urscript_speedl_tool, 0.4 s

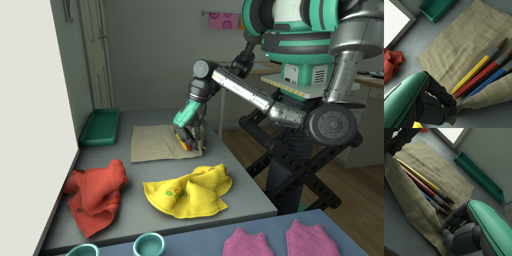R 21 350 859, 1 100 1, -96 1 -29, 0, tips 16 46 120, 20 59 124, 4 56 123, -13 56 122, -28 58 109. L 14 320 657, 37 93 4, 92 -37 11, 0, tips 16 -37 125, 22 -49 125, 7 -48 126, -12 -47 122, -28 -48 110. Base. Camera 1089, 1 39 92, 100 -2 0

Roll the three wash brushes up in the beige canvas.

speedl(in_tool([0.002, 0.002, -0.006, 0.00, 0.00, 0.00]), a=5) # right
rq_move(255) # right
set_thumb([-0.001, 0.002, 0.000]) # right
set_index([0.002, -0.003, 0.000]) # right
set_middle([0.000, -0.006, 0.002]) # right
set_ring([0.000, -0.004, 0.000]) # right
set_little([0.000, -0.004, 0.000]) # right
speedl(in_tool([0.000, 0.000, 0.000, 0.00, 0.00, 0.00]), a=5) # left
rq_move(255) # left
set_thumb([0.000, 0.000, 0.000]) # left
set_index([0.000, 0.000, 0.000]) # left
set_middle([0.000, 0.000, 0.000]) # left
set_ring([0.000, 0.000, 0.000]) # left
set_little([0.000, 0.000, 0.000]) # left
set_base([0.000, 0.000, 0.000])
